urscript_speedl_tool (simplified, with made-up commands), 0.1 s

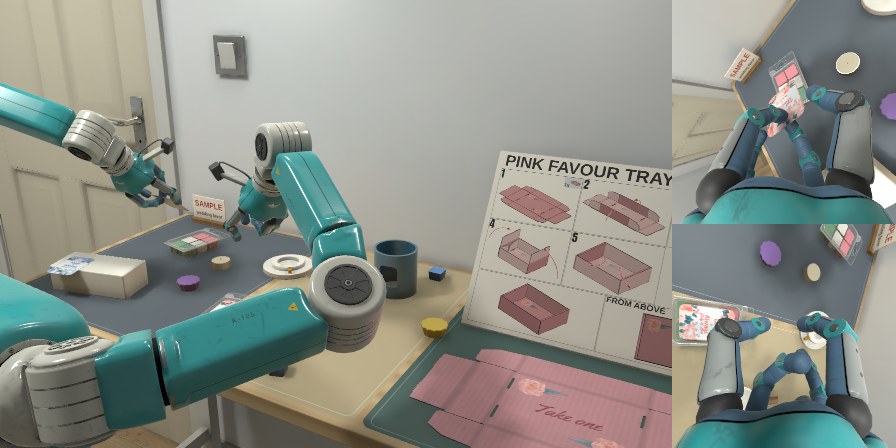R -151 403 1047, -32 83 46, 83 0 56, 43, tips 0 -28 123, 28 0 123, 0 28 123, 17 0 79. L -353 391 1219, 34 71 62, 86 3 -51, 65, tips 0 39 123, 3 0 120, 0 -39 123, -5 0 121. Base. Camera 540, -1 35 94, 100 2 0

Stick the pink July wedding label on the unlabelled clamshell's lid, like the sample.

right: speedl(in_tool([0.000, 0.000, 0.000, 0.00, 0.00, 0.00]), a=5)
right: rq_move(167)
right: set_thumb([0.000, 0.000, 0.000])
right: set_index([0.000, 0.000, 0.000])
right: set_middle([0.000, 0.000, 0.000])
right: set_ring([0.000, 0.000, 0.000])
left: speedl(in_tool([0.000, 0.000, 0.000, 0.00, 0.00, 0.00]), a=5)
left: rq_move(122)
left: set_thumb([0.000, 0.000, 0.000])
left: set_index([0.000, 0.000, 0.000])
left: set_middle([0.000, 0.000, 0.000])
left: set_ring([0.000, 0.000, 0.000])
set_base([0.159, 0.000, -0.01])
